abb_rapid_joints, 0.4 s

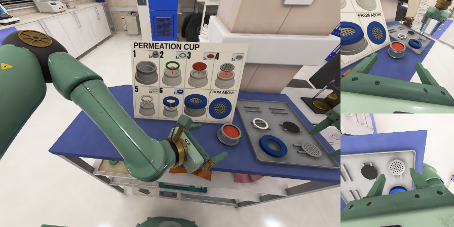R joints 111 89 -97 111 -126 115 -114, 394 -472 966, 0 0 -100, -99 -13 0, 67. L joints 113 10 -123 137 156 73 93, 371 -103 977, 50 -78 -38, -84 -54 0, 104. Torso joints 274. Base. Camera 172 5 1307, 67 5 -74, 7 -100 0
T_ROB_R: MoveAbsJ [110.9,89.2,-96.6,111.2,-126.2,114.8,-113.6], vmax, fine, tool0;
T_ROB_R: g_MoveTo 66.9;
T_ROB_L: MoveAbsJ [113.3,10.1,-123.1,136.9,156.1,73.2,93.3], vmax, fine, tool0;
T_ROB_L: g_MoveTo 104.0;
Set_torso [273.5];
Set_base [0.0,0.0,0.0];

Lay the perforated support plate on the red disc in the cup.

T_ROB_R: MoveAbsJ [110.6,89.4,-96.8,111.1,-126.3,114.4,-113.6], vmax, fine, tool0;
T_ROB_R: g_MoveTo 66.3;
